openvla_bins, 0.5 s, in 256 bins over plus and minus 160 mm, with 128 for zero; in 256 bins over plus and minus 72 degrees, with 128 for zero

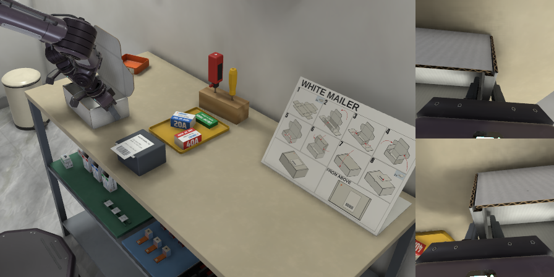R -343 -89 1608, 32 60 74, -62 -46 64, 24. L -484 -191 1752, 32 59 74, -62 -46 63, 24. Base. Camera 886, 1 -82 -58

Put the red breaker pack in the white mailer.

123 83 64 128 128 128 56 111 70 85 133 138 138 56 128 128 128
